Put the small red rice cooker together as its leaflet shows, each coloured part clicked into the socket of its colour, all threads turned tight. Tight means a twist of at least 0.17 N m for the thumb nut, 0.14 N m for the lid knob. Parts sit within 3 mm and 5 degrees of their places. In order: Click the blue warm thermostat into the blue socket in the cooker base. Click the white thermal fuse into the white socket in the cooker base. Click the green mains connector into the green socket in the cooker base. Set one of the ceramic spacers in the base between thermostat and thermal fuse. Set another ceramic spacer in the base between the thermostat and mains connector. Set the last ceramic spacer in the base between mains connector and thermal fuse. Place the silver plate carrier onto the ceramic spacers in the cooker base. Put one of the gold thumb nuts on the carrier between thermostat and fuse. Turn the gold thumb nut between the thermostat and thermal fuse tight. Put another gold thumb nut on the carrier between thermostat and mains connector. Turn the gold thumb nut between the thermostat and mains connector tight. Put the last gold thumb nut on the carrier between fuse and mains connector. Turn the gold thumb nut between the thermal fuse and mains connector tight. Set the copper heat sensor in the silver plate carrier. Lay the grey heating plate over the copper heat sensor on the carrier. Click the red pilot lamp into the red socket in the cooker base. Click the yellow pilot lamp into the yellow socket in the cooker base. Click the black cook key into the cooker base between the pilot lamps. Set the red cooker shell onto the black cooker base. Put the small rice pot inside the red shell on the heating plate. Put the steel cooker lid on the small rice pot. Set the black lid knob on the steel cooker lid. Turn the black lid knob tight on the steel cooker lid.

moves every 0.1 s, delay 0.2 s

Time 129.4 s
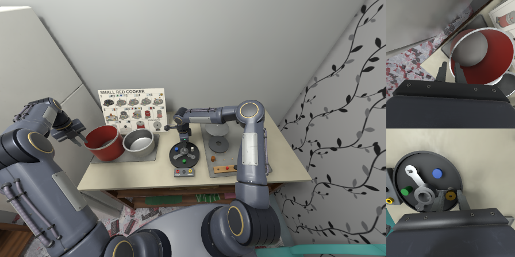C547 R485664369500600500475500597032e553579340 L356636350500600500567500574019e401561288 E486547

R501500500500447500500
R500499500500447500500
R500499499500447500500e504513504
R501499499500448501500
R501500499500446500500
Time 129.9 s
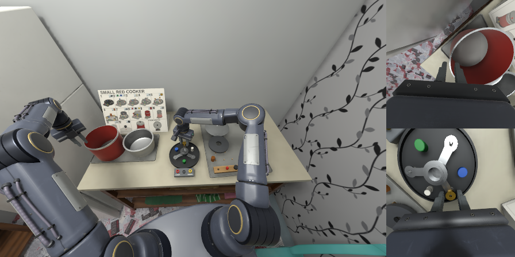C547 R486664369501600500404500530032e556584342 L356636350500600500567500574019e401561288 E486547

R501500499500446500500e502511503
R501499499500447500500
R501499500500457500500
R500499499500478500500
hold
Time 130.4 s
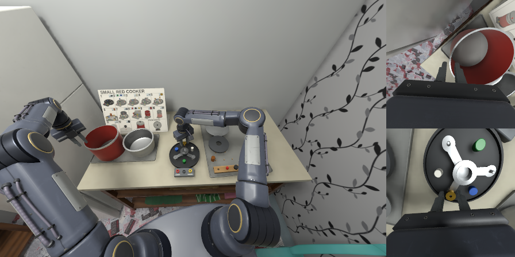C547 R486664369500600500423500436032e558590343 L356636350500600500567500574019e401561288 E486547

hold
R501499499500501500488
hold
hold
R500500499
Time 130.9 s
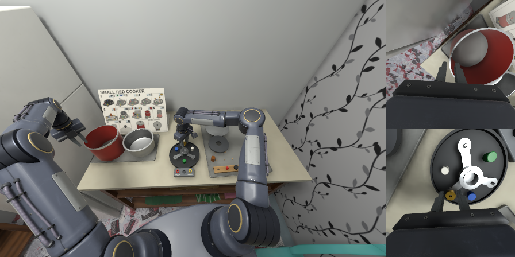C547 R486664369500600500437500422032e558590343 L356636350500600500567500574019e401561288 E486547

hold
hold
R500500499500502500500
R500500499500520500493e500500500
R500500499500540500504
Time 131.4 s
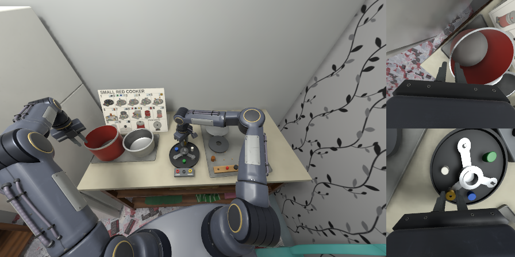C547 R486664369500600500437500422024e558590343 L356636350500600500567500574019e401561288 E486547

R500500499500551500500e497495499
R501500499500553500500
R501500500501553500500
R501500500501551500500e497492498
R501500500500540500500
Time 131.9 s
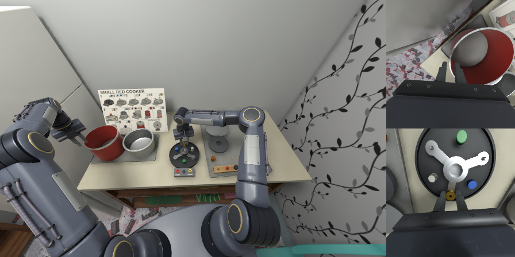C547 R486664369500600500402500482024e557587343 L356636350500600500567500574019e401561288 E486547

R501500500500526500500
R501500499500519500500
R501500499500517500500
R501500499500518500500
R501500499500519500500
